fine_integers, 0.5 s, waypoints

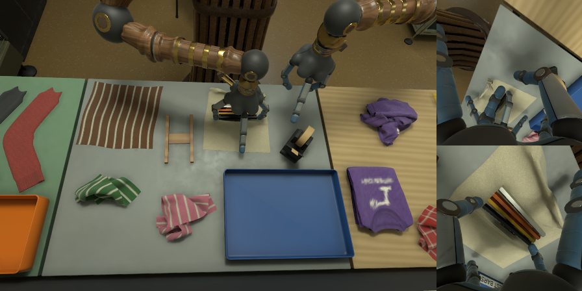R 453 9 20, 0 0 -100, -4 100 0, 151, tips 0 -85 179, 145 0 158, 0 85 179, -144 0 160. L 389 209 128, 0 0 -100, 26 97 0, 34, tips 0 27 179, 146 0 158, 0 -27 179, -144 0 159. Base. Camera 890 -125 800, -37 7 -93, 1 100 7
45340,910,1977,-575,31373,-7,15066,0,-8518,17898,14547,5,15807,0,8508,17903,-14388,2,15952,38937,20864,12801,4138,31120,17,3432,0,2704,17888,14587,-7,15763,-29,-2688,17921,-14442,6,15908,0,0,0

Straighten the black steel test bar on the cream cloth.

45310,917,1997,-746,31344,47,13076,0,-7740,17946,13045,5,17000,0,7382,17947,-12987,3,17006,38886,20811,12794,4227,31026,139,3429,0,2631,17916,14648,-7,15697,40,-2700,17942,-14623,7,15773,20,-60,-2
